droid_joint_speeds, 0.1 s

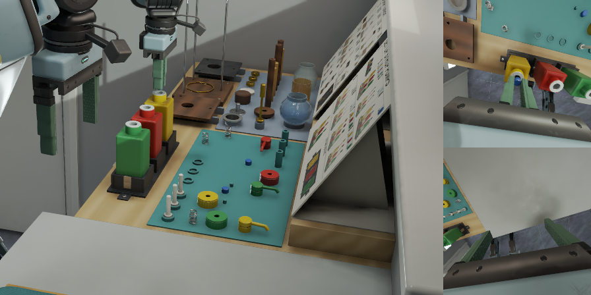R joints 139 53 -85 109 -70 107 -121, 443 -263 309, 0 0 -100, 0 -100 0, 110. L joints 141 79 -107 137 98 -91 63, 343 331 166, 0 0 -100, 10 -99 0, 14. Torso joints 405. Base. Camera 887 -1062 717, -24 87 -43, 95 30 6

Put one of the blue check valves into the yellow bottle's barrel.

[0.00, 0.00, 0.00, 0.00, 0.00, 0.00, 0.00, 0.00, -0.04, 0.00, -0.02, 0.01, -0.05, 0.04, 0.00, 0.93, 0.000, 0.000, 0.000, 0.00]
